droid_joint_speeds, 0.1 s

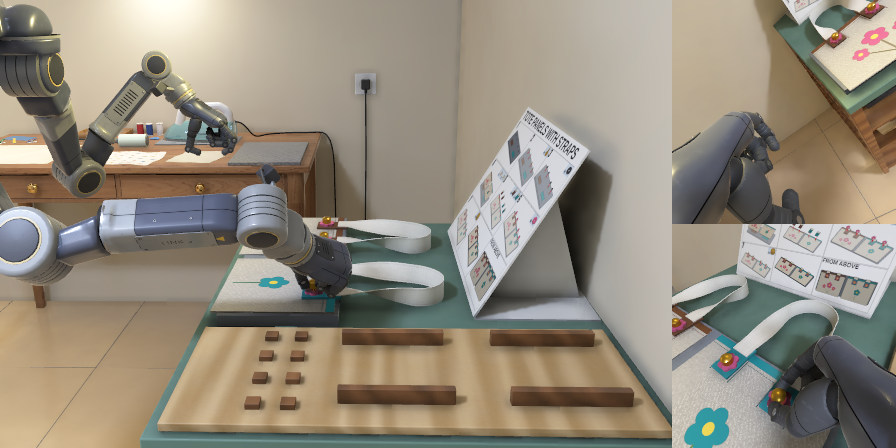R joints 23 56 -38 44 74 -68 -9, 652 -121 44, -24 57 -79, 95 32 -6, 6, tips 15 32 124, 16 59 126, 7 45 63, -10 43 56, -22 42 50. L joints 87 38 -41 112 51 -102 -17, 375 439 127, 0 0 -100, -100 0 0, 30, tips 16 -16 107, 16 -78 108, 6 -44 74, -10 -40 66, -21 -39 60. Torso joints 532. Base. Camera 731 -1160 473, -4 95 -30, 100 4 -1

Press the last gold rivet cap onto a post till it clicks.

[0.00, 0.00, 0.00, 0.00, 0.00, 0.00, 0.00, 0.93, -0.001, -0.029, 0.006, -0.001, 0.031, 0.006, 0.000, 0.000, 0.000, 0.000, 0.000, 0.000, 0.000, 0.000, 0.000, 0.00, 0.00, 0.00, 0.00, 0.00, 0.00, 0.00, 0.69, 0.000, 0.000, 0.000, 0.000, 0.000, 0.000, 0.000, 0.000, 0.000, 0.000, 0.000, 0.000, 0.000, 0.000, 0.000, 0.000, 0.000, 0.000, 0.00]
